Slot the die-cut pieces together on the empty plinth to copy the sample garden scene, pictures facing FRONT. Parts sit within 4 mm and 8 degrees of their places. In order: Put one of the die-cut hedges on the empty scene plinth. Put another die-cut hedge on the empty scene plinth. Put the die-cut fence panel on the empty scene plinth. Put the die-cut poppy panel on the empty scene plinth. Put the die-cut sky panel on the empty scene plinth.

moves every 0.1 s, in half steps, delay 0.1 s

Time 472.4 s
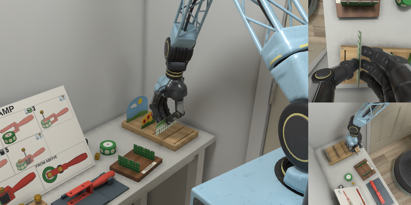C525 R513664577491599509422487561000t500489675i530508678m500508678r470509677e541505504

R447502400498494500500
R446506402498494500500
R449508407
R457510415498496500500
R468512438
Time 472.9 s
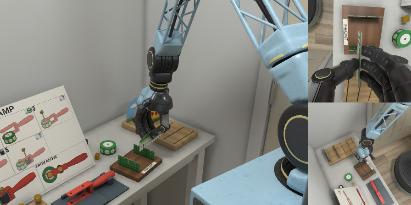C525 R498665551489599509419486557000t500489675i530508678m500508678r470509677e532498493

R480512464500498500500
R493508486
R499502496
hold
hold
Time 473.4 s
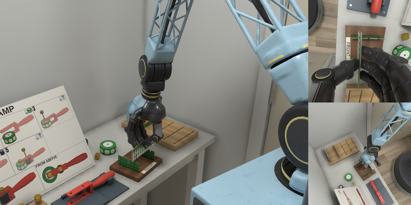C525 R493667542490599508418487556000t500489675i530508678m500508678r470509677e528497489

hold
R500504502
R500508502498500501500
R500512502
R500510500
R499510498
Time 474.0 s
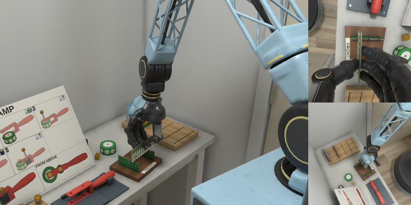C525 R493669542489599507418487556000t500489675i530508678m500508678r470509677e529499491

R500512498
R502512500
R500512500
R498510500
R500510500
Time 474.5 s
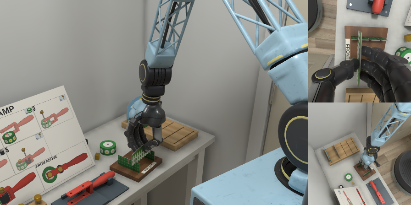C525 R493672542489599507418487556000t500489675i530508678m500508678r470509677e528501493

R502512500
R502512500
R500512500
R500510500
R500510500
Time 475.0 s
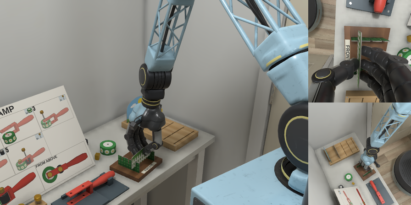C525 R493675542489599507418487556000t500489675i530508678m500508678r470509677e527503495

R500510500
R500512500
R500512500
R500512500
R500510500t500520490m500489495r500492497
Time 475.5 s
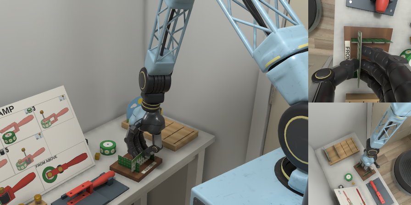C525 R493678542489599507418487556000t500489675i530508678m500508678r470509677e527505497

R500510500
R500508500
R500500500
hold
R500500500
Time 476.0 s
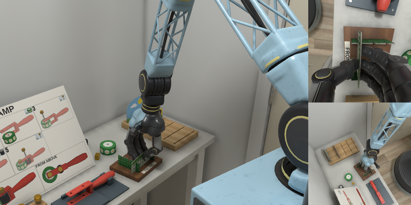C525 R493680542489599507418487556000t500489675i530508678m500508678r470509678e526506498

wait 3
Rt500516492i500492497m500491496r500493497
Rt500506498i500497499m500497499r500497499
Rt500499500i500501500m500501500r500501500
hold
Rt500499500i500501500r500501500
Rm500501500r500501500
Rt500498500i500503500m500503500r500503500
Rt500494500i500506500m500507500r500505500
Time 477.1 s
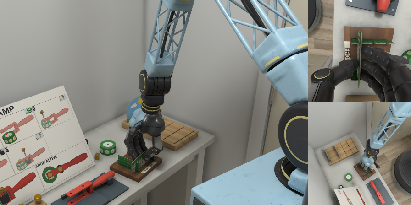C525 R493680542489599507418487556000t500487676i530510678m500510678r470511678e526506498

Rt500493500
Rt500496500m500504500
Rr500502500
hold
R500498500
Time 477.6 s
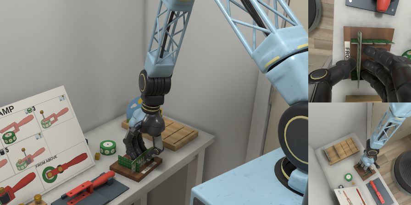C525 R493680542489599507418487556012t500481676i530516678m500517678r470516678e526506498

R500486500
R500472500
R501458504
R502450515
R506452543500502500500
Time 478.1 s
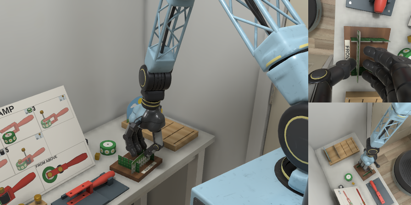C525 R493675543489599507418487556012t500481676i530516678m500517678r470517678e528502495

R508460574500504498500
R509474597
R509484605500504500500
R512492610500506500500
R513496613500506500500
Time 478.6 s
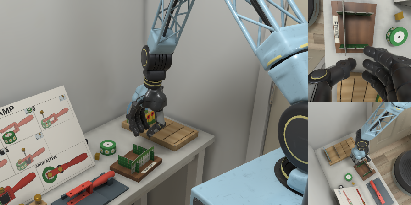C525 R495665562490599508420487558012t500481676i530516678m500517678r470517678e532502497

R509500612500504500500
R512502610502504500500
R512504610502506500500
R512506610502506500500
R511508606502504500500
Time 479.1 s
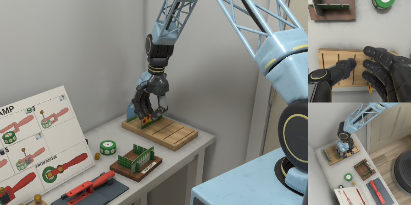C525 R499665592491599508423488562012t500481676i530516678m500517678r470517678e534516510

R511508596502504500500
R509510570
R506512543
R501508519
hold
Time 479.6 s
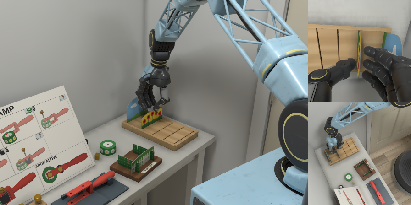C525 R502668614491599508424488564012t500481676i530516678m500517678r470517678e536531520

hold
hold
hold
R500510500
R500520502
